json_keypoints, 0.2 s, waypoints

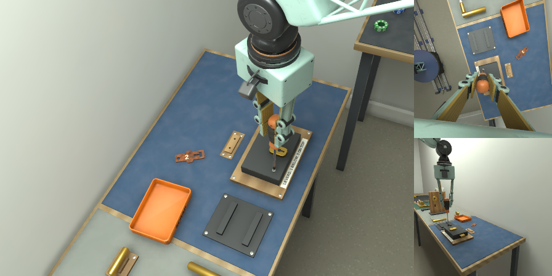R 890 -158 220, 0 0 -100, 92 -40 0, 32. Camera 683 345 990, 35 -46 -82, -88 -45 -13
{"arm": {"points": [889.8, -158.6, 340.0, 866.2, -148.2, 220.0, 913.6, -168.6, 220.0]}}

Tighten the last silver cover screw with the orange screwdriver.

{"arm": {"points": [890.4, -158.4, 339.3, 881.6, -164.0, 219.3, 898.3, -152.7, 219.3]}}
